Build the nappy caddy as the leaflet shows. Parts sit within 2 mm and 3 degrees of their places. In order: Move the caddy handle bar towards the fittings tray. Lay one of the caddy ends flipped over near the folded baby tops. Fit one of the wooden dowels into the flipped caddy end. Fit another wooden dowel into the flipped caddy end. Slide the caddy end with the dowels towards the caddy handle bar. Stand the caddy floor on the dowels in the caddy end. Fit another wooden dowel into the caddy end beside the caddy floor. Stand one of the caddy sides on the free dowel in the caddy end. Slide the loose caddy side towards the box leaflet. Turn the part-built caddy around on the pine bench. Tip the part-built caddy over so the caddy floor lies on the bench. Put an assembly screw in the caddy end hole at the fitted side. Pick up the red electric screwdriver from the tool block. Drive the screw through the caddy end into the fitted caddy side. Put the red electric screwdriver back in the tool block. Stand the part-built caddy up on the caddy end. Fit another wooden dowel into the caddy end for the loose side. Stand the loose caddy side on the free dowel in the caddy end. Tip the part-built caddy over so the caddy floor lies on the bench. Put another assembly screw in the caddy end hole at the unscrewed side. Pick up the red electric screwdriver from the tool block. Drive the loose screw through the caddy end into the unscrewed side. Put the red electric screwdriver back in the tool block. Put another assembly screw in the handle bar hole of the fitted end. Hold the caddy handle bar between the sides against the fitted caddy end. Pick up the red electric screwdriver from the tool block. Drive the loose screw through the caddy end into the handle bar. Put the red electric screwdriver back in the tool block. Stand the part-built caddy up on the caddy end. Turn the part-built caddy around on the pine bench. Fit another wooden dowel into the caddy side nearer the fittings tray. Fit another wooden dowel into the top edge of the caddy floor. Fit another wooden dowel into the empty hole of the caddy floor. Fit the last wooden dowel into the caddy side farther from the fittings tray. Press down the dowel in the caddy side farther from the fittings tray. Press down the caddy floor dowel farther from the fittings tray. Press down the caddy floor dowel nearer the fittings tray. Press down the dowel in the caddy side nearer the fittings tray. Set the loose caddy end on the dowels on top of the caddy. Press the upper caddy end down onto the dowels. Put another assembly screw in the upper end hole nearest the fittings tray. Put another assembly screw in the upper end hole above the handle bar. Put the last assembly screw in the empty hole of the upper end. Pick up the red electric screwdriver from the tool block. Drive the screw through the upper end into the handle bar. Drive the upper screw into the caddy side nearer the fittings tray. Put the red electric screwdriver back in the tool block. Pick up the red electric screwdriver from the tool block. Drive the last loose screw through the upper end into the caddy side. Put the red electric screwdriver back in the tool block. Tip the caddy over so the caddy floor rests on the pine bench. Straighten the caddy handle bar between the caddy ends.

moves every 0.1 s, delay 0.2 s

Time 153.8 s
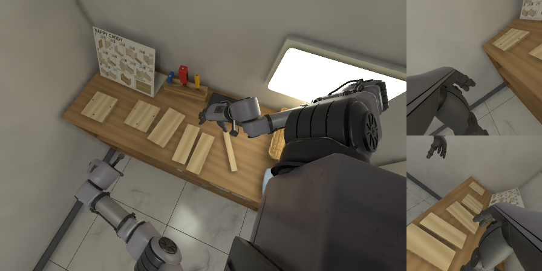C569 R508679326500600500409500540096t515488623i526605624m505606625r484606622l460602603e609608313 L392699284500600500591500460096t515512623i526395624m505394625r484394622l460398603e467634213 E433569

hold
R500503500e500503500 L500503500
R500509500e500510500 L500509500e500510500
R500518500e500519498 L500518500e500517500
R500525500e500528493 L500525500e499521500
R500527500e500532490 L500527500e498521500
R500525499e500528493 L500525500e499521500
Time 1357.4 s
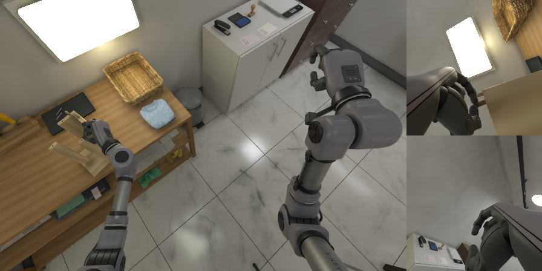C566 R571590336505568573492427568008t515530608i522562610m505543574r489540566l473538559e564643241 L382654324402512513491525404000t515463608i521446610m505455564r488458557l472461552e426652214 E500566

L500501500
L501501499
hold
hold
hold
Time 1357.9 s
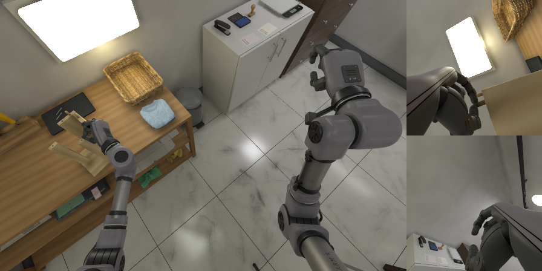C566 R571590336505568573492427568008t515530608i522562610m505543574r489540566l473538559e564643241 L382655324402512513491525404000t515463608i521446610m505455564r488458557l472461552e426652214 E500566

L500500500
hold
hold
L501501500
L501502500
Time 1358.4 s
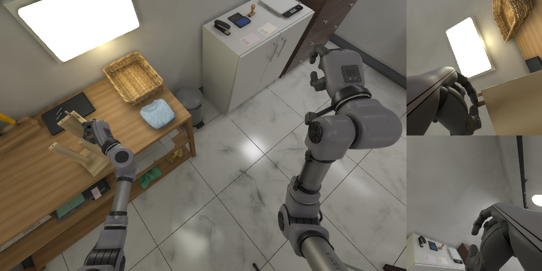C566 R571590336505568573492427568008t515530608i522562610m505543574r489540566l473538559e564643241 L382655324402512513491525404000t515463608i521446610m505455564r488458557l472461552e426652214 E500566

L501503500
hold
hold
hold
hold
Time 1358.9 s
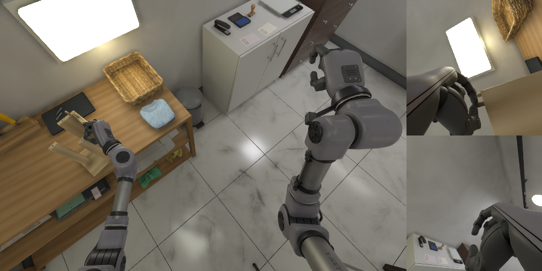C566 R571590336505568573492427568008t515530608i522562610m505543574r489540566l473538559e564643241 L382655324402512513491525404000t514463608i521446609m505455564r488458557l472461552e426652214 E500566

L500500500
hold
hold
hold
L500500500
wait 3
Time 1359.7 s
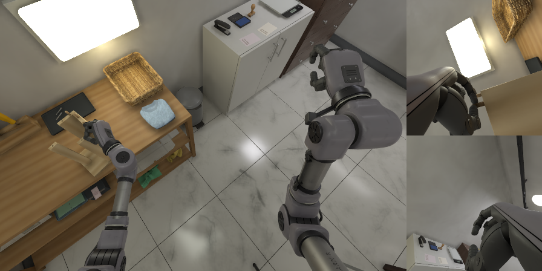C566 R571590336505568573492427568008t515530608i522562610m505543574r489540566l473538559e564643241 L383655324402512513491525404000t515463608i521446610m505455564r488458557l472461552e426652214 E500566

Lt502497499i500503499
Lt501499500i500501500
Lt500501500i500499500
hold
Lt500501500i500498500
Lt500502500
Lt500504500i500496500
Lt500508501i500493500m500501503r500501503l500501502
Lt501505500m500500506r500501505l500501504
Lm500501507r500502506l500502505
Lt501500500m500500506r500501505l500501504
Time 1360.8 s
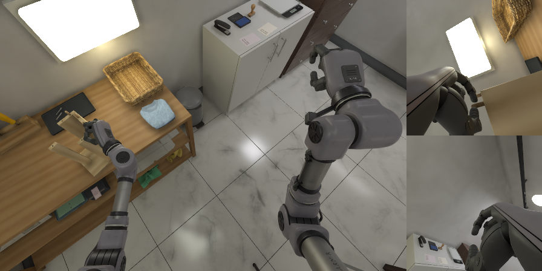C566 R571590336505568573492427568008t515530608i522562610m505543574r489540566l473538559e564643241 L382655324402512513491525404006t515469609i522440610m505456566r488459559l473461553e426652214 E500566

Lm500501504r500501504l500501503
Lm500500503l500500502
hold
hold
L509497499500500501500
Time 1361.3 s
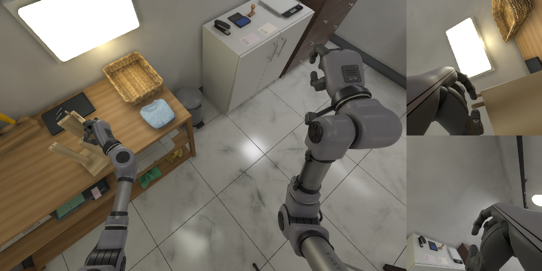C566 R571590336505568573492427568008t515530608i522562610m505543574r489540566l473538559e564643241 L382655324402512513491525404008t516470609i522438610m505457574r489460566l473462559e426652214 E500566

L518493499
L521481499
L518470499
L513466499
L510470498
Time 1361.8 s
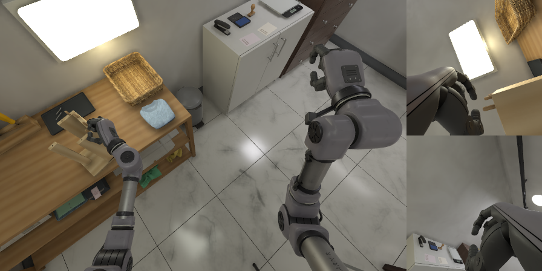C566 R571590336505568573492427568008t515530608i522562610m505543574r489540566l473538559e564643241 L390648323401512513491525404008t516470609i522438610m505456574r489460566l473462559e433653214 E500566

L507477499
L505482499
L503491500
hold
L500500500
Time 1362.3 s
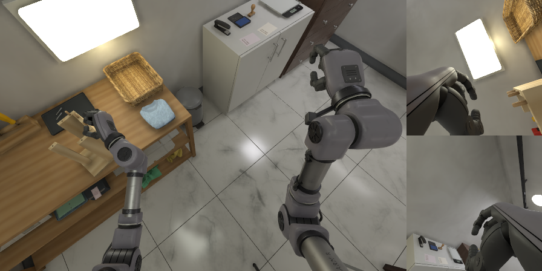C566 R571590336505568573492427568008t515530608i522562610m505543574r489540566l473538559e564643241 L393637322401512513491525404008t516470609i522438610m505456574r489460566l473462559e437653215 E500566

hold
Li500499500
Lt512495502i501491504m500500505r500500502
Lt534477500i503465510m500489532r500502515l500501506
Lt546459489i506440502m500446551r499476547l499493528
Lt537446474i507431483m500402530r494425548l492457544
Lt507444465i505453478m500401496r491395515l484421524
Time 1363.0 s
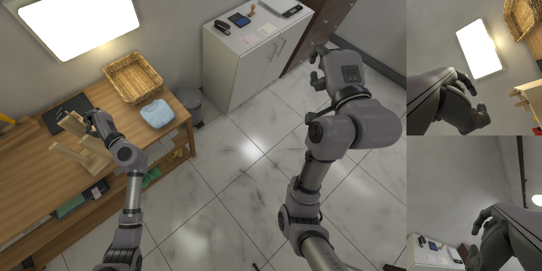C566 R571590336505568573492427568008t515530608i522562610m505543574r489540566l473538559e564643241 L393637322401511513491525404012t548452610i525405620m505446607r489462584l473464568e438653215 E500566

Lt492463474l484422498
Lt489481487i500497497m500488492r497469486l491460488
Lt495498500i499508509m500506505r500497497l498492494
Lt498514509i496538526m500544520r503526515l501506504
Lt490529513i493570528m500586501r506567511l508539512
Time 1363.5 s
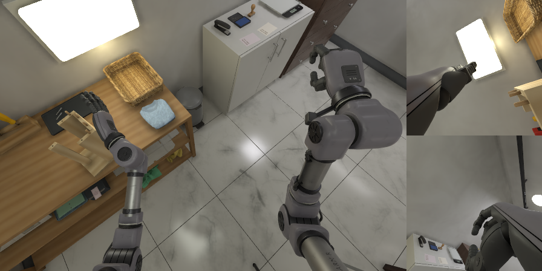C566 R571590336505568573492427568008t515530608i522562610m505543574r489540566l473538559e564643241 L393637322401511513491525404026t558398576i530360601m505355610r481363605l457384592e438653215 E500566

Lt478541509i492581516m500593466r508592478l515571492
Lt469544498m500562453r506573453l514569468
Li498525496m500521466r502533452l508540457
Lt484519494
Lt492507495i500498501m500501494r500500492
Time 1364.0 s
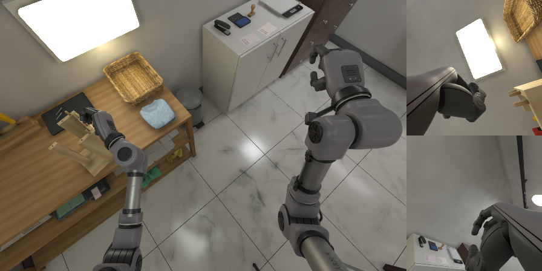C566 R571590336505568573492427568008t515530608i522562610m505543574r489540566l473538559e564643241 L393637322401511513491525404000t532447587i520455624m505456581r489460575l473461570e438653215 E500566

L500500500500500499500t492504495i501492503m500500495r500500497l500500497
L498501500502499493500t493503493r500500498
L496501500505498485500t493504495
L494501501508498479500t493504494
L493501500510497474500t493505495
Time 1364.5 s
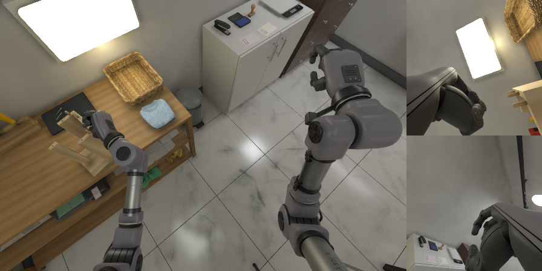C566 R571590336505568573492427568008t515530608i522562610m505543574r489540566l473538559e564643241 L392638322403521512494529404000t530453586i519464619m505457575r489460566l473462560e438653216 E500566

L492502499510496473500t493504494i501486506
L491502500510496472500t495502497
L490502500510496472500t498501498i500499501
L490502499510496472500i500501500
L490502499510496472500t499500499
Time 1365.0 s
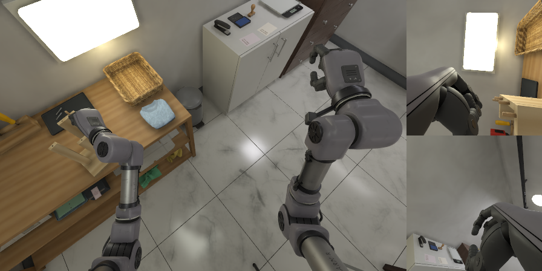C566 R571590336505568574492427568008t515530608i522562610m505543574r489540566l473538559e564643241 L389641322422561514517542411000t523457581i521451625m505457575r489460566l473462560e435652220 E500566

L490503499510496472500t499499499
L490503499511496472500
L490504498510496472500
L490504498509497475500t499499500i500501500
L491503498508497478500
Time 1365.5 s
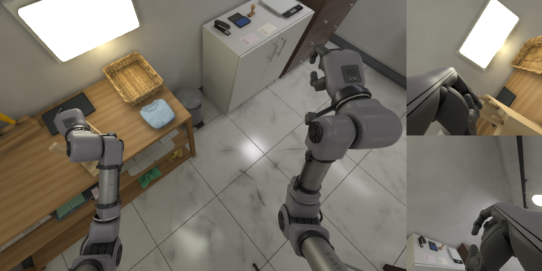C566 R571590336505568573492427568008t515530608i522562610m505543574r489540566l473538559e564643241 L385644322459588523544541420000t522457581i520452625m505457575r489460566l473462560e419650221 E500566

L493503499506498483500
L496502499504499487500
L498501500502499493500
hold
hold
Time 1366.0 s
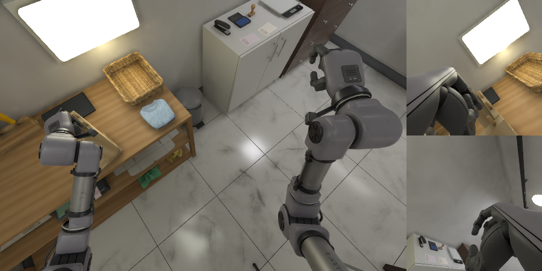C566 R571590336505568573492427568008t515530608i522562610m505543574r489540566l473538559e564643241 L383645322484594530558534426000t521456581i520453624m505457575r489460566l473462560e404645216 E500566

hold
L499507499
L499514499
L500516499
L501513500
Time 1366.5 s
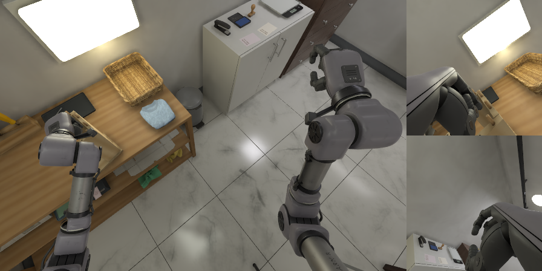C566 R571590336505568573492427568008t515530608i522562610m505543574r489540566l473538559e564643241 L383648322484594530558534426000t521456581i520453624m505457575r489460566l473462560e404646215 E500566

L500510500
L500508500
L500507500
L500508500
L500507499500500500500
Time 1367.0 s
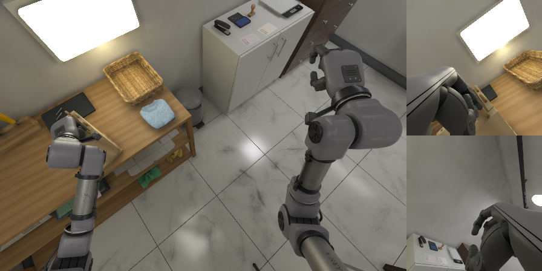C566 R571590336505568574492427568008t515530608i522562610m505543574r489540566l473538559e564643241 L383652322484594531558534426000t521456581i520453624m505457575r489460566l473462560e406647213 E500566

L500506499
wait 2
L501507499
L501510498
L501512498
L501514497
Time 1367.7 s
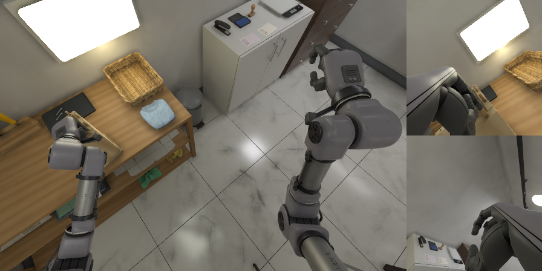C566 R571591336505568574492427568008t515530608i522562610m505543574r489540566l473538559e564643241 L383653322484593532558535426000t521456581i520454624m505457575r489460566l473462560e406647212 E500566

L502516497
L502518497
L502519496
L502521496498500499500
L502522496i500501500
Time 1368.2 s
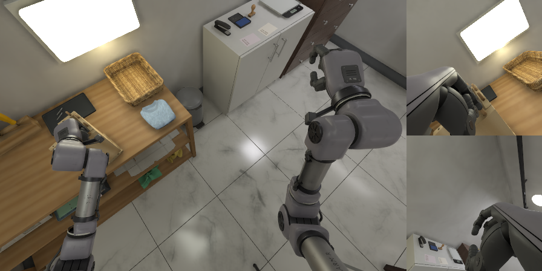C566 R570591336505568574493427568008t515530608i522562610m505543574r489540566l473538559e564643240 L383655322483593533557536426000t521456581i520453624m505457575r489460566l473462560e407648211 E500566

L501523497
L502523497i500500499
L502523496i500499500
L502524495
L502525495
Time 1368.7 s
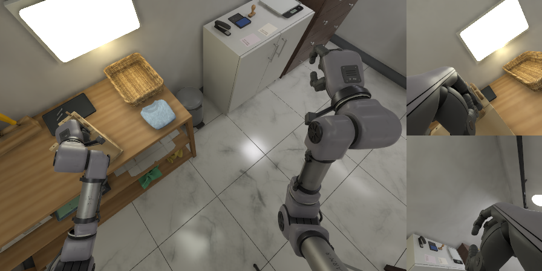C566 R570591336505567574493427568008t515530608i522562610m505543574r489540566l473538559e564643240 L383656322483593534557537427000t521456581i520455624m505457575r489460566l473462560e408648210 E500566

Li500498501
hold
Li500497501
hold
hold
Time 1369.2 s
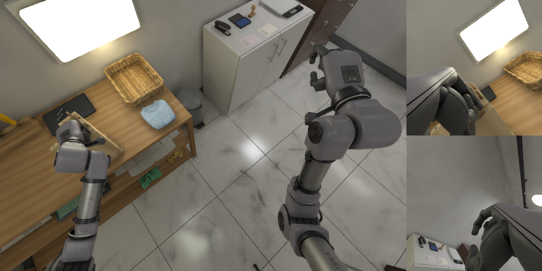C566 R570591336505567574493427568008t515530608i522562610m505543574r489540566l473538559e564643240 L383656322483593534557537427000t521456581i520454624m505457575r489460566l473462560e408648210 E500566

L502524496i500497501
L502525495
L502526495i500496501
hold
L502526495
Li500495502
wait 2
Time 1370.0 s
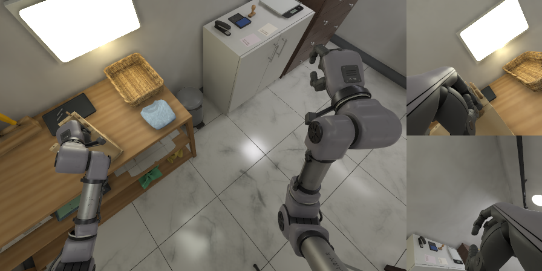C566 R570591336505567574493427568008t515530608i522562610m505543574r489540566l473538559e564643240 L383657322483593534557537427000t521456581i520454624m505457575r489460566l473462560e408648209 E500566

L501526495i500497501
L501526495
hold
L502527494
hold
hold
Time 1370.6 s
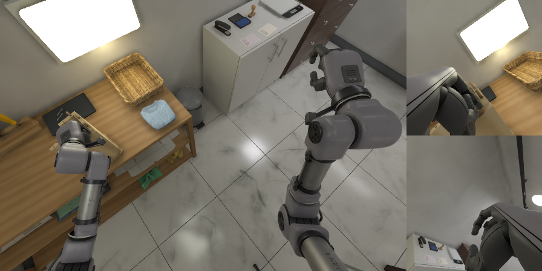C566 R570590336505567574493427568008t515530608i522562610m505543574r489540566l473538559e564643240 L383657322483592534557537427000t521456581i520452625m505457575r489460566l473462560e408648209 E500566

Li500499500
hold
hold
L500519496
L500512498i500497501
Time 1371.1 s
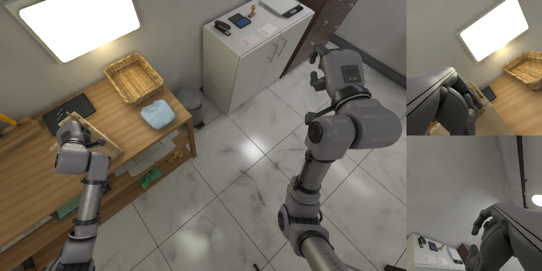C566 R570590336505567574493427568008t515530608i522562610m505543574r489540566l473538559e564643240 L383657322483592535557538427000t521456581i520453625m505457575r489460566l473462560e408648209 E500566

L500503500
L499493500
L499484500
L498478503i500499500
L493484512i500500501
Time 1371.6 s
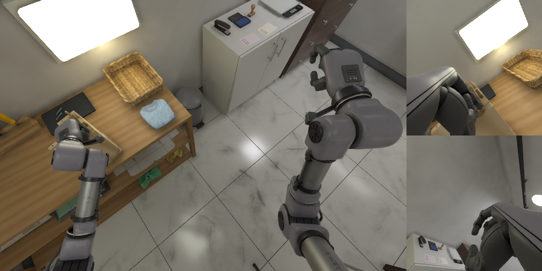C566 R571590336505568573492427568008t515530608i522562610m505543574r489540566l473538559e564643241 L383655322484594531558534426000t521456581i520452625m505457575r489460566l473462560e405647212 E500566

L488494522
L488504522i500499500
L491509516i500501500
L496510507i500503499
L499508501i500501500
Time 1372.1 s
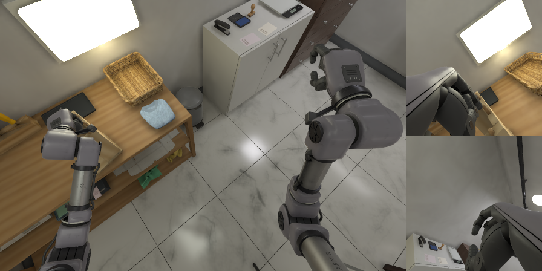C566 R571590336505568574492427568008t515530608i522562610m505543574r489540566l473538559e564643241 L379651329484594531558534426000t521456581i520452624m505457575r489460566l473462560e404645221 E500566

L501508499
L501510497i500498501
L501512497
L501513497
L501515496
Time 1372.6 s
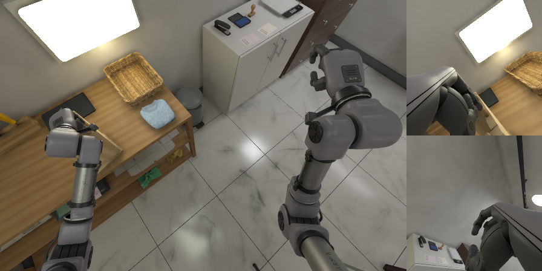C566 R571590336505568574492427568008t515530608i522562610m505543574r489540566l473538559e564643241 L378653330484593532557535426000t521456581i520454624m505457575r489460566l473462560e405645220 E500566

L501516496
hold
hold
Li500499500
hold
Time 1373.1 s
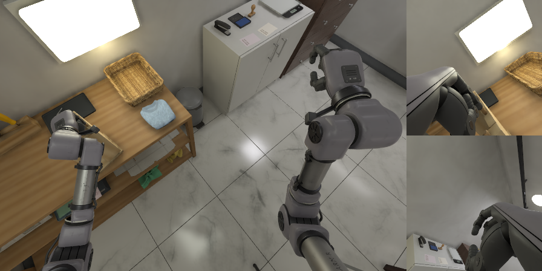C566 R571590336505568574492427568008t515530608i522562610m505543574r489540566l473538559e564643241 L378654330484593533557536426000t521456581i520453624m505457575r489460566l473462560e405646219 E500566

L501514496
L501516496i500497501
L502519496
L502521496
L502523496i500496501
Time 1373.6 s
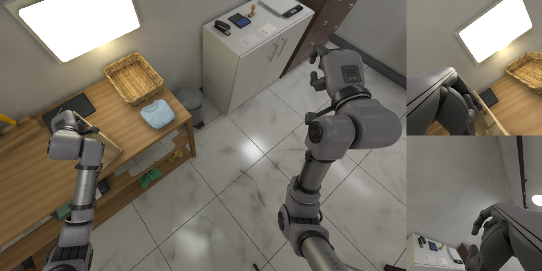C566 R570590336505568574493427568008t515530608i522562610m505543574r489540566l473538559e564643241 L378655330484593533557536426000t521456581i520454624m505457575r489460566l473462560e406646219 E500566

L501524496
L501524496
L502524495
L502525495i500496501
L502526495
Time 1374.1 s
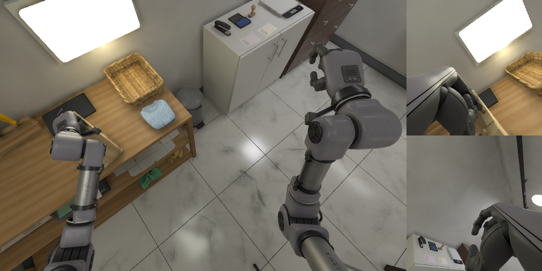C566 R570591336505567574493427568008t515530608i522562610m505543574r489540566l473538559e564643240 L379656331483593534557537427000t521456581i520454624m505457575r489460566l473462560e406646218 E500566

L501526495
L502526494
L502526494
L502526494
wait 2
Li500495502
L501527494
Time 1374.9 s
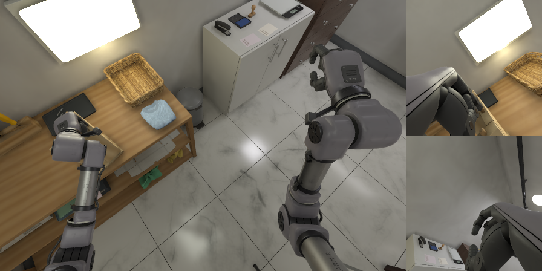C566 R570591336505567574493427568008t515530608i522562610m505543574r489540566l473538559e564643240 L379656331483593534557537427000t521456581i520455624m505457575r489460566l473462560e407646218 E500566

Li501493502
L501527494
hold
L501528495i501493502
hold
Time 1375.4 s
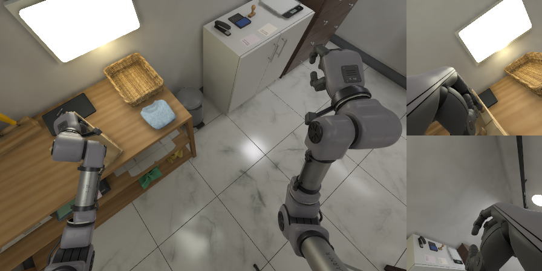C566 R570590336505567574493427568008t515530608i522562610m505543574r489540566l473538559e564643240 L379657331484593534557537427000t521456581i520454624m505457575r489460566l473462560e406646217 E500566

Li501492502
L501527494
hold
Li501491502
L501524495
L500517496i501490503
L500509498
L500500499i501490502
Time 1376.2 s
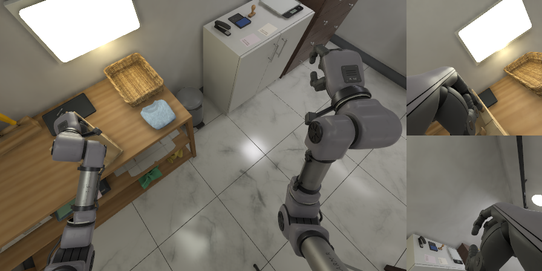C566 R570590336505568574493427568008t515530608i522562610m505543574r489540566l473538559e564643241 L378657330484593533557536426000t521456581i520453624m505457575r489460566l473462560e406646218 E500566

L499490500
L499481501
L495479505i500499500
L487489511i500503499
L478497517i500504499
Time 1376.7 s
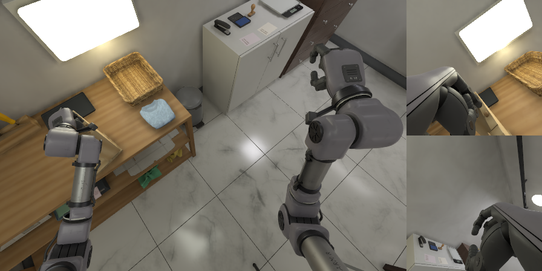C566 R571590336505568574492427568008t515530608i522562610m505543574r489540566l473538559e564643241 L378650331484594531558534426000t521456581i521449626m505457575r489460566l473462560e404644222 E500566

L474500520
L478503518
L486507512
L493511506
L498509501
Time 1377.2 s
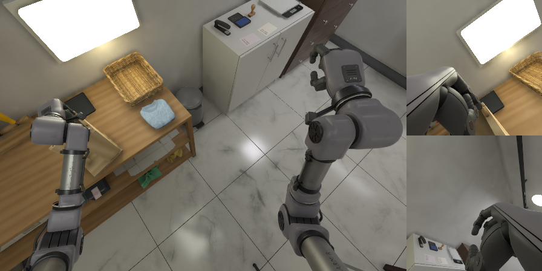C566 R571590336505568574492427568008t515530608i522562610m505543574r489540566l473538559e564643241 L367651340484594531558534426000t521456581i520453625m505457575r489460566l473462560e400640229 E500566

L500508499
L501510497
L501512497
L501513497
L501515497
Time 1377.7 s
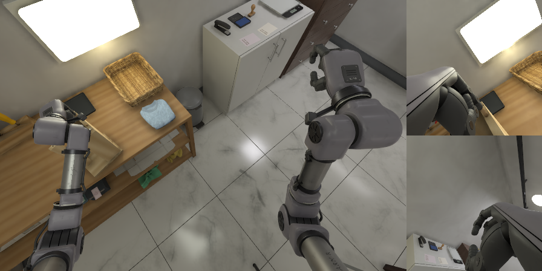C566 R571590336505568574492427568008t515530608i522562610m505543574r489540566l473538559e564643241 L367653340484593532557535426000t521456581i520453624m505457575r489460566l473462560e400640229 E500566

L501516496
L501516496
Li500498501
hold
hold
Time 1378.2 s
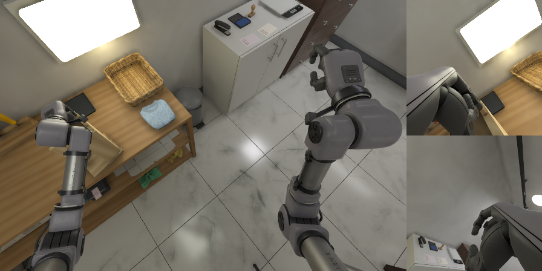C566 R571590336505568574492427568008t515530608i522562610m505543574r489540566l473538559e564643241 L367654340484593533557536426000t521456581i520454624m505457575r489460566l473462560e400641228 E500566

L502516496
L502519495
L502521495
L502523495
L502524495i500498501
L502525494
L502526494
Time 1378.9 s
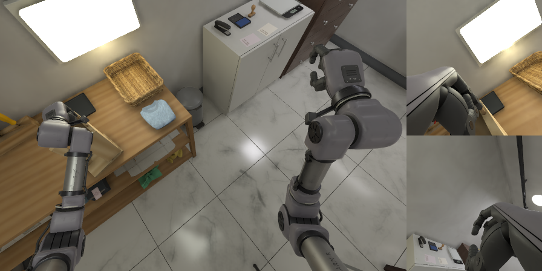C566 R570590336505567574493427568008t515530608i522562610m505543574r489540566l473538559e564643240 L367655340483593533557537426000t521456581i520453624m505457575r489460566l473462560e401641227 E500566

L502526494
L502527494
L502527494
L503527494i500499501
hold
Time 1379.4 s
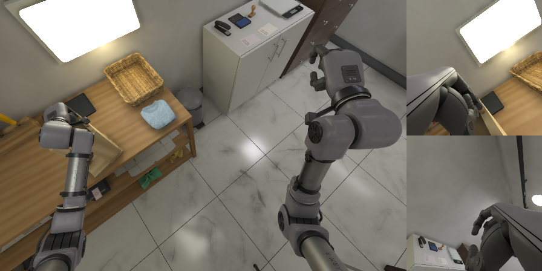C566 R570591336505567574493427568008t515530608i522562610m505543574r489540566l473538559e564643240 L367656340483593534557537427000t521456581i520453624m505457575r489460566l473462560e401642227 E500566

L502527493i500498501
hold
Li500497501
hold
hold
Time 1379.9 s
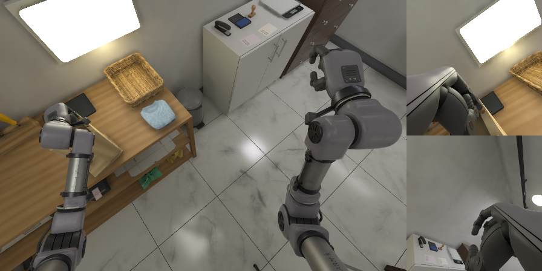C566 R570590336505567574493427568008t515530608i522562610m505543574r489540566l473538559e564643240 L367656340483593534557537427000t521456581i520453624m505457575r489460566l473462560e401642226 E500566

L502528493i500499501
Li500497501
L502529493i500498501
Li500497501
L503529492
L503529492
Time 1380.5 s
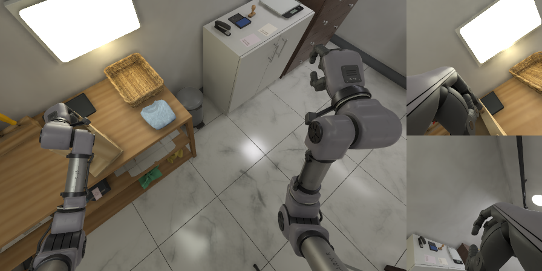C566 R570590336505567574493427568008t515530608i522562610m505543574r489540566l473538559e564643240 L367657340483592534557538427000t521456581i520454624m505457575r489460566l473462560e401642226 E500566

Li500498501
L502529493
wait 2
L502531492
L502532491
L503534491
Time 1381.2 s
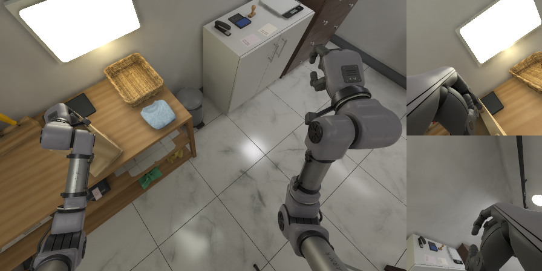C566 R570590336505567574493427568008t515530608i522562610m505543574r489540566l473538559e564643240 L367657340483592535557538427000t521456581i520453625m505457575r489460566l473462560e401642226 E500566

L503535491
hold
hold
hold
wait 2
L501524495
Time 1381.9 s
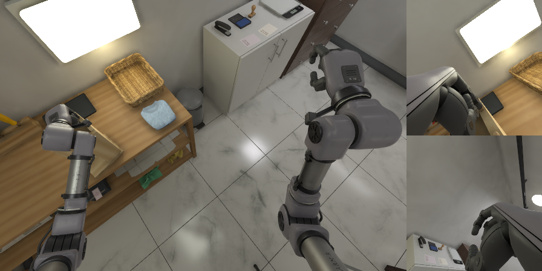C566 R570590336505567574493427568008t515530608i522562610m505543574r489540566l473538559e564643240 L367657340483592535556538427000t521456581i520452625m505457575r489460566l473462560e402642225 E500566

L500514498
L500505500i500501500
L499495500
L500486500i500499500
L498479501
L487484505i500499500
